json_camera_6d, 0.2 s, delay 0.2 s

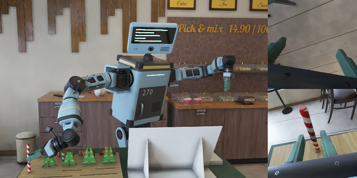R -489 324 1191, -90 43 -6, -12 -12 98, 34. L 667 1 1795, -1 99 12, 48 -10 87, 110. Base. Camera 1367, 0 -99 -12
{"right": {"position": [-0.489, 0.324, 1.191], "rotation": [-0.420, -0.893, -0.163, -0.124, -0.121, 0.985], "gripper": 0.034}, "left": {"position": [0.667, 0.001, 1.795], "rotation": [-0.879, -0.065, 0.472, 0.476, -0.100, 0.874], "gripper": 0.110}, "base": [0.000, 0.000, 0.000]}

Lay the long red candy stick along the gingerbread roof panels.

{"right": {"position": [-0.490, 0.324, 1.190], "rotation": [-0.415, -0.896, -0.158, -0.124, -0.116, 0.985], "gripper": 0.009}, "left": {"position": [0.668, 0.001, 1.795], "rotation": [-0.879, -0.065, 0.471, 0.476, -0.101, 0.874], "gripper": 0.110}, "base": [0.000, 0.000, 0.000]}
